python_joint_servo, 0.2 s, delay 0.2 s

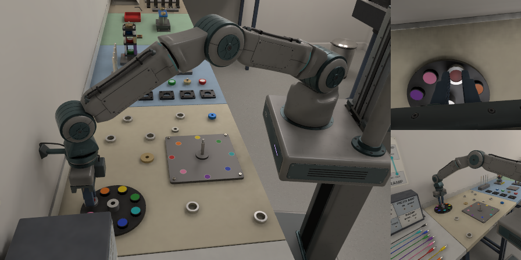R joints -28 65 2 53 -2 62 20, 659 337 882, 0 1 -100, 17 -98 -1, 18. Torso joints 555. Base. Camera 414 880 1490, 0 -81 -58, -100 -3 5
arm.servo_j([-0.496, 1.130, 0.034, 0.924, -0.029, 1.084, 0.350])
arm.gripper.move(0.018)
torso.move(0.555)
base.move(0.000, 0.000, 0.000)

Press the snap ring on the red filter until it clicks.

arm.servo_j([-0.496, 1.173, 0.034, 0.900, -0.029, 1.073, 0.349])
torso.move(0.554)
